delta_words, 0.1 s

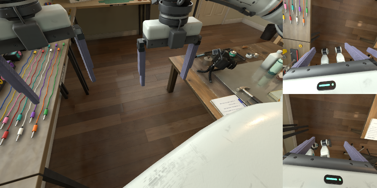R 71 269 317, 0 100 -1, 97 0 23, 128. L -194 229 236, 0 100 0, 83 0 56, 128. Base. Head -34 48. Camera 523, 0 74 68, 100 0 0

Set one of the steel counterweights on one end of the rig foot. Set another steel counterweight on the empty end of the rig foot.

R right 0 L right 0 B506501547
